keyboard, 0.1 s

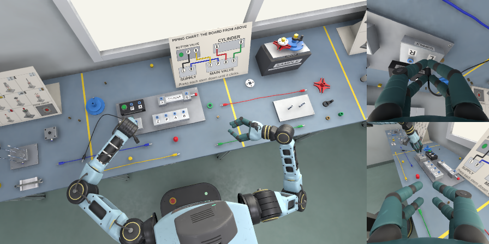R 229 1093 281, -86 46 22, 25 0 97, 17, tips 19 -17 131, 19 17 131, -19 17 131, -19 -17 131. L -274 1210 332, -21 92 32, -84 0 -54, 0, tips 19 5 131, 19 -6 131, -19 -7 132, -19 10 132. Base. Camera 1302, 0 96 28, 100 0 0

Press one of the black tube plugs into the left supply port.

-
